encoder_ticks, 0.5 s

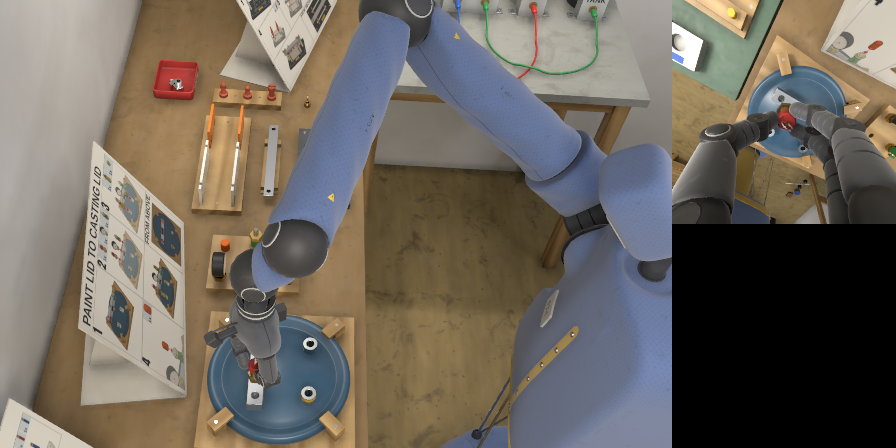R joints 129 5 -108 102 -68 35 -120, 643 164 175, 1 -1 -100, 61 -79 1, 12, tips 0 -18 176, 15 16 178, -15 17 178. Torso joints 498. Base. Camera 467 826 1389, 6 -63 -77, -98 -19 7
3520,2103,819,3210,1278,2444,687,12,0,-18,176,15,16,178,-15,17,178,498,0,0,2048

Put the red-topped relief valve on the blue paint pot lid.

3514,2098,822,3210,1282,2437,695,0,0,10,162,15,-6,168,-15,-7,167,498,0,0,2048
